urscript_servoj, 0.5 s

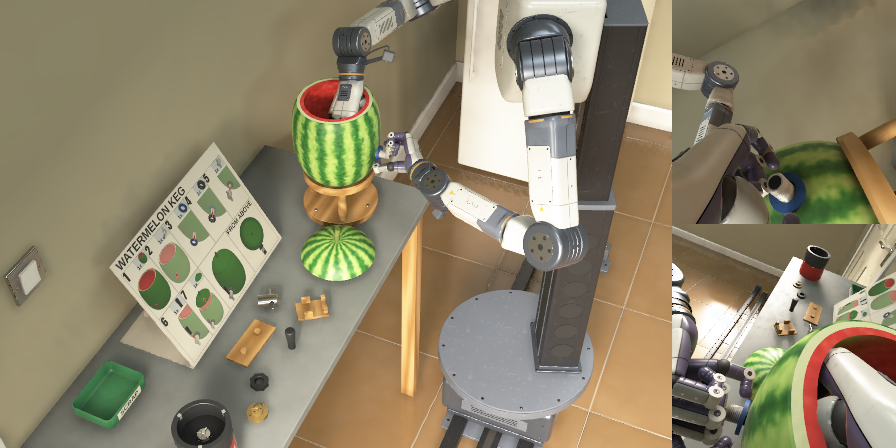R joints 47 27 -64 104 69 -68 6, 427 31 232, -31 7 -95, 43 90 -7, 0, tips 6 37 123, 18 51 125, 6 45 63, -10 43 56, -21 42 51. L joints -10 40 -40 116 -41 12 -15, 394 39 196, 91 -36 -18, 34 93 -14, 28, tips 16 -17 107, 16 -77 108, 6 -43 71, -10 -40 64, -21 -39 57. Torso joints 920. Base. Camera 323 1679 1593, 8 -71 -70, -100 -6 -5
servoj([0.8286, 0.4674, -1.1088, 1.8226, 1.2117, -1.1910, 0.1014]) # right
rq_move(255) # right
set_thumb([0.006, 0.037, 0.123]) # right
set_index([0.018, 0.051, 0.125]) # right
set_middle([0.006, 0.045, 0.063]) # right
set_ring([-0.010, 0.043, 0.056]) # right
set_little([-0.021, 0.042, 0.051]) # right
servoj([-0.1791, 0.6911, -0.7031, 2.0174, -0.7215, 0.2128, -0.2678]) # left
rq_move(180) # left
set_thumb([0.016, -0.017, 0.107]) # left
set_index([0.016, -0.077, 0.108]) # left
set_middle([0.006, -0.043, 0.071]) # left
set_ring([-0.010, -0.040, 0.064]) # left
set_little([-0.021, -0.039, 0.057]) # left
set_torso([0.920])
set_base([0.000, 0.000, 0.0000])

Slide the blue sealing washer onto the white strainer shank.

servoj([0.8281, 0.4680, -1.1106, 1.8273, 1.2067, -1.1906, 0.1023]) # right
set_thumb([0.010, 0.055, 0.117]) # right
set_index([0.020, 0.036, 0.119]) # right
set_middle([0.006, 0.044, 0.063]) # right
servoj([-0.2815, 0.7003, -0.6457, 2.0580, -0.7204, 0.2402, -0.3119]) # left
rq_move(178) # left
set_thumb([0.016, -0.016, 0.107]) # left
set_index([0.016, -0.078, 0.108]) # left
set_middle([0.006, -0.044, 0.077]) # left
set_ring([-0.010, -0.040, 0.065]) # left
set_little([-0.021, -0.039, 0.059]) # left
set_base([0.000, 0.000, -0.0002])
